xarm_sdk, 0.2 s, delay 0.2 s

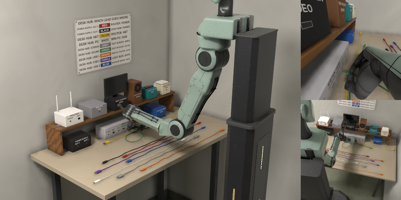R 692 -199 803, 53 -14 -84, -21 -98 4, 0, tips 23 43 128, 25 66 131, 8 55 75, -14 52 66. Base. Camera -765 1601 1760, 56 -76 -32, -80 -59 0
arm.set_servo_cartesian([691.6, -198.7, 802.9, 177.6, -32.9, -10.8])
arm.set_gripper_position(0)
arm.move_thumb(23.1, 42.9, 128.0)
arm.move_index(24.6, 66.4, 131.0)
arm.move_middle(8.2, 54.7, 74.8)
arm.move_ring(-13.7, 52.2, 66.2)
base.move(0.0, 0.0, 0.0)

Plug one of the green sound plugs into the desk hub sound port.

arm.set_servo_cartesian([696.6, -198.6, 802.8, 177.6, -34.3, -7.8])
arm.move_thumb(25.0, 52.9, 124.0)
arm.move_index(26.7, 55.7, 124.4)
arm.move_middle(8.2, 54.6, 75.0)
arm.move_ring(-13.8, 51.5, 67.1)
